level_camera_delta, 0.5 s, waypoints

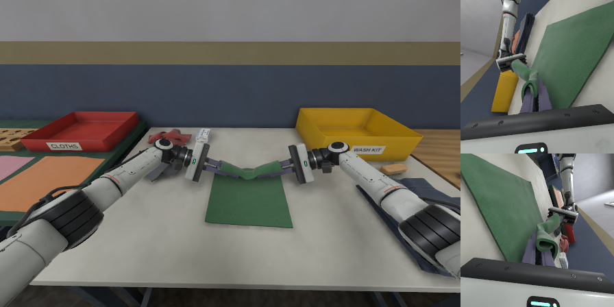R 107 414 458, -94 35 3, -29 -82 49, 8. L 20 414 460, 93 36 -3, -32 81 -48, 6. Base. Head 0 36. Camera 448, 0 58 81, 100 0 0

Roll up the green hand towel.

R500500500500500500502 L498500500500500500504 B500500500 E500500
